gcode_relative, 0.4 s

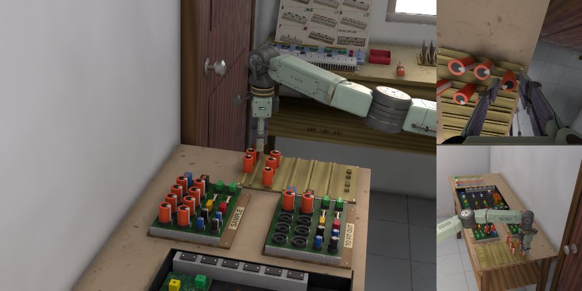R 720 -443 53, 0 0 -100, -47 -88 0, 38. Base. Camera 1544 939 809, -40 -81 -43, -90 44 3

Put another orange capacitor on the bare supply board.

G91 G1 X-0.1 Y-0.4 Z-6.4
